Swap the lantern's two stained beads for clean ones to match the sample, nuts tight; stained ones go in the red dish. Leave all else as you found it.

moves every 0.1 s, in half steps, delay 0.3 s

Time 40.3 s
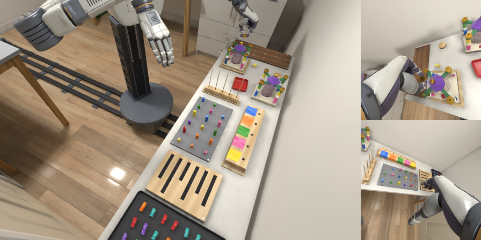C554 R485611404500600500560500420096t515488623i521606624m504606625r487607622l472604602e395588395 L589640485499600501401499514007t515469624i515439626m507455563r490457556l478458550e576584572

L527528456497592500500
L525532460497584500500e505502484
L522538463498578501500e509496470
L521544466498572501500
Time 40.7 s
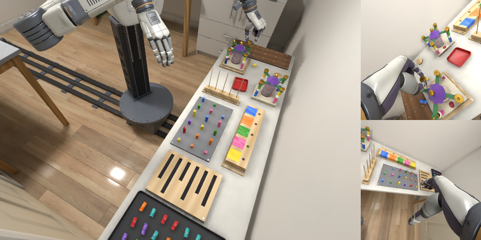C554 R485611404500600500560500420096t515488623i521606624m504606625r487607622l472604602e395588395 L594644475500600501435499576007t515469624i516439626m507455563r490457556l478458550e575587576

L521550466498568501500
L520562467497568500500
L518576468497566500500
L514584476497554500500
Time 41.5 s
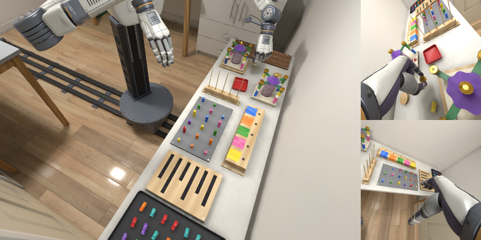C554 R485612404500600500560500420096t515488623i521606624m504606625r487607622l472604602e395588395 L603669462499600500526500597007t515469624i516439626m507455563r490457556l478458550e580597553

L500522500
L500512500
L500506500
hold
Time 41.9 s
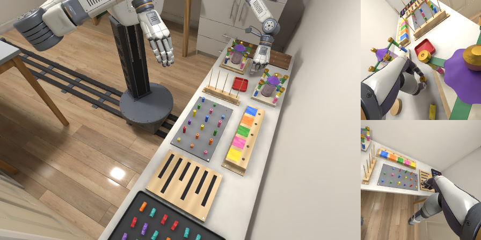C554 R485611404500600500560500420096t515488623i521606624m504606625r487607622l472604602e395588395 L603679461499600500533501594007t515469624i516439626m507455563r490457556l478458550e579602550

L500500500
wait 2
Lt501490497i502512496
Lt500497499i500504499
Lt500501500i500499500
Lt500503500i500496500
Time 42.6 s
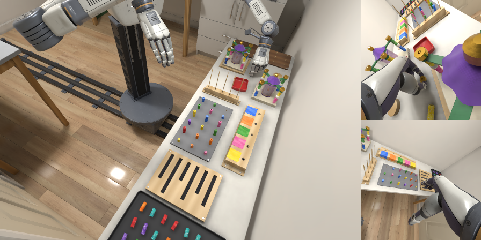C554 R485611404500600500560500420096t515488623i521606624m504606625r487607622l472604602e395588395 L603680461500600500533501594007t515469624i516439626m507455563r490457556l478458550e579603550

Lt500504500i500496500
Lt500503500
Lt500501500i499497500m500501503r500502502l500501502
Li500498500m500501506r500501504l500501503
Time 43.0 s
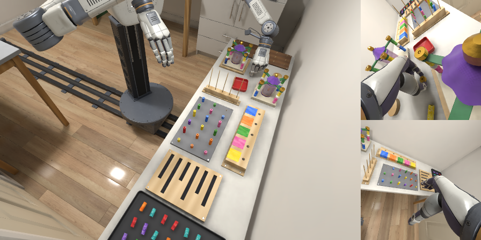C554 R485611404500600500560500420096t515488623i521606624m504606625r487607622l472604602e395588395 L603680461500600500533501594011t515471624i516436626m507455563r490457556l478458550e579602550

Lt500500501m500500505r500502507l501502506
L500496500t500501501m500500503l500500504
L500490500m500500502r500501503l500500502
L500478500500502500500m500500502r500500502l500500502
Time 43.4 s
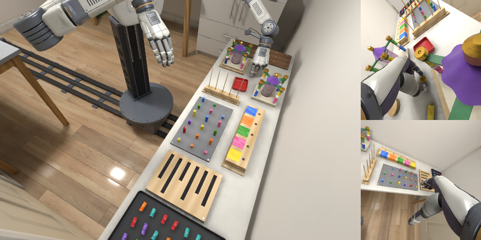C554 R485611404500600500560500420096t515488623i521606624m504606625r487607622l472604602e395588395 L603680461500600500533501594014t515473624i515432626m507456568r490458560l478460554e579602550

L498466501m500500502r500500502
L498454501500504500500m500500502r500500502
L495442504500510500500m500500502r500500502l501500502
L488428507500524500500m499500502e504470502
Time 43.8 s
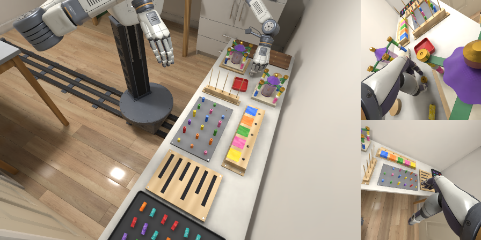C554 R485611404500600500560500420096t515488623i521606624m504606625r487607622l472604602e395588395 L603677461500600499534501594015t515474625i515432626m507456570r490459563l478460557e579601551

L480420510500542500500m499500502
L468422515502564499500m500500502l500501501
L459430519503582500500m500500502
L453442524501594502500e501482459
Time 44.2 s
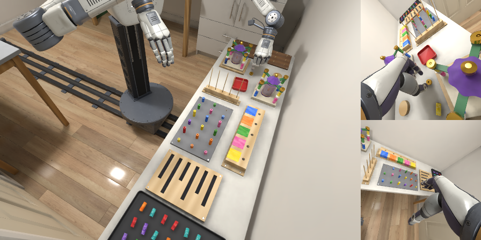C554 R485611404500600500560500420096t515488623i521606624m504606625r487607622l472604602e395587395 L601664462500600499545500589015t515474625i515432626m506456572r490459566l479460559e580595552

L453454527501600502500e499482453
L450464527501602502500e497486451
L450476527501602502500e497490451
L450484527501602502500e495488458
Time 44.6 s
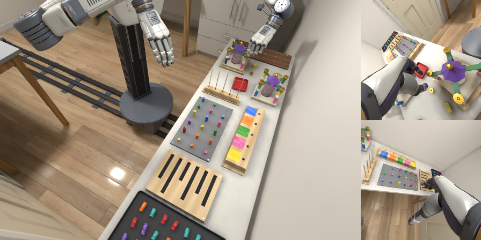C554 R485612404500600500560500420096t515488623i521606624m504606625r487607622l472604602e395588395 L593650466500600499587500549015t515474625i515432626m506456574r490459566l478461560e580592545

L450492527503602500500e496492462
L448498528502602499500e497494470
L448504525500602500500e495476474
L453514524501594502500e494462477
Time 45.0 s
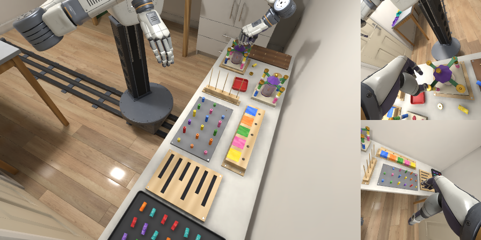C554 R485611404500600500560500420096t515488623i521606624m504606625r487607622l472604602e395587395 L583645472500600499598500478015t515474625i515432626m506456574r490459566l478461560e579589537

L459524522503582500500e495472481
L472532517503556500500
L485538510501532502500
L495532504500514500500
